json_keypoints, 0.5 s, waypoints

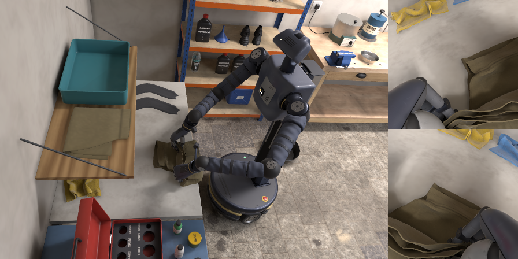R 604 68 843, -10 33 -94, 98 -13 -15, 0, tips 16 38 125, 21 51 126, 4 48 126, -12 47 122, -28 49 110. L 631 222 842, -19 -28 -94, -97 18 14, 0, tips 14 -35 125, 21 -51 126, 2 -49 126, -12 -47 122, -28 -49 110. Base. Camera 1001 1087 2204, -28 -62 -73, -95 28 13
{"right": {"points": [615.2, 28.3, 955.9, 593.9, 69.1, 844.6, 613.5, 66.5, 841.7], "thumb": [15.5, 38.0, 124.9], "index": [21.4, 51.0, 125.9], "middle": [4.0, 48.1, 126.0], "ring": [-12.4, 47.1, 122.0], "little": [-28.0, 49.2, 109.6]}, "left": {"points": [653.4, 255.7, 955.1, 621.2, 224.0, 843.5, 640.7, 220.5, 840.7], "thumb": [14.4, -35.4, 125.5], "index": [20.9, -50.8, 125.8], "middle": [1.7, -49.2, 126.4], "ring": [-12.3, -47.3, 121.8], "little": [-27.7, -48.9, 109.6]}, "base": [0.0, 0.0, 0.000]}

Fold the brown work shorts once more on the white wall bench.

{"right": {"points": [613.3, 28.8, 954.0, 572.0, 71.6, 845.3, 633.2, 63.1, 836.5], "thumb": [15.2, 15.3, 124.1], "index": [20.5, 77.6, 125.4], "middle": [4.6, 77.4, 125.4], "ring": [-13.2, 73.4, 122.1], "little": [-28.4, 78.2, 109.8]}, "left": {"points": [652.4, 256.7, 953.5, 599.9, 228.2, 844.9, 660.7, 217.5, 836.2], "thumb": [14.8, -14.8, 123.6], "index": [20.9, -78.2, 125.0], "middle": [3.3, -73.3, 125.1], "ring": [-13.3, -78.2, 122.2], "little": [-27.8, -79.1, 109.5]}, "base": [-0.1, 0.0, 0.000]}
